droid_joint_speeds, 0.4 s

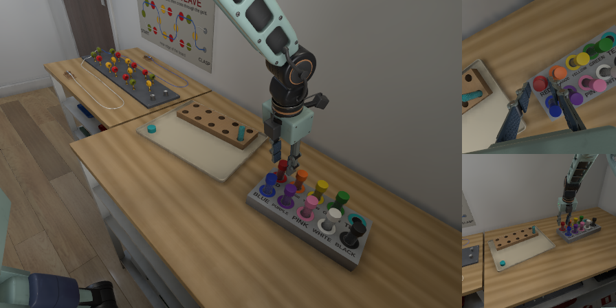R joints -17 46 -13 86 17 33 -12, 667 93 95, 27 4 -96, 14 -99 0, 43. Torso joints 369. Base. Camera 287 -248 517, 41 64 -65, 89 -45 10

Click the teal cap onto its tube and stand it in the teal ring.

[-0.11, -0.18, -0.04, 0.07, -0.06, 0.10, 0.08, 0.69, 0.000, 0.000, 0.000, 0.000]
